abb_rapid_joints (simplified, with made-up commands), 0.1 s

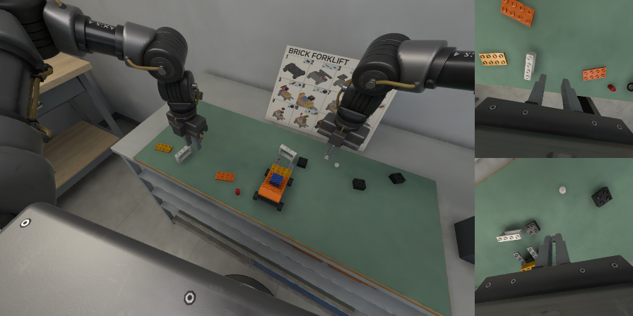R joints 106 11 -114 85 -70 18 4, 571 -117 128, 1 0 -100, -34 -94 0, 8. L joints 113 41 -121 116 -69 9 -32, 474 301 119, 0 0 -100, -23 -97 0, 29. Torso joints 775. Base. Head 19 52. Camera 121 25 584, 59 20 -78, 33 -94 0
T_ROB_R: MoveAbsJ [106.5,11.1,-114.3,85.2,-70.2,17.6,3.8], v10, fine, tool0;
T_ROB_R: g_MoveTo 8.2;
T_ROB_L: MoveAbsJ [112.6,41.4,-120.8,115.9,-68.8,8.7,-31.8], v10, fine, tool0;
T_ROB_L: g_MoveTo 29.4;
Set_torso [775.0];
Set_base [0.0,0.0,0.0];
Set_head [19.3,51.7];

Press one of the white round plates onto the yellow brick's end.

T_ROB_R: MoveAbsJ [106.5,4.9,-111.8,85.4,-71.2,18.1,6.3], v300, fine, tool0;
T_ROB_R: g_MoveTo 0.0;
T_ROB_L: MoveAbsJ [112.3,46.4,-123.0,112.5,-69.5,8.0,-41.1], v300, fine, tool0;
